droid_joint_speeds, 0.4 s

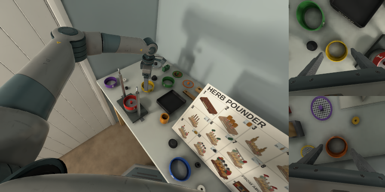R joints 111 108 -121 110 -99 82 -113, 317 -664 53, 0 0 -100, 89 46 0, 106. L joints 89 17 -106 77 -87 75 -32, 680 65 53, 0 1 -100, -100 5 0, 106. Torso joints 704. Base. Head 8 52. Camera 129 8 622, 61 9 -79, 14 -99 0

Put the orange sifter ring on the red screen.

[-0.01, -0.03, -0.14, -0.04, -0.03, -0.16, 0.01, 0.17, -0.07, -0.02, -0.03, -0.04, -0.05, -0.06, -0.01, 0.17, 0.003, 0.000, 0.000, 0.000, 0.00, 0.00]
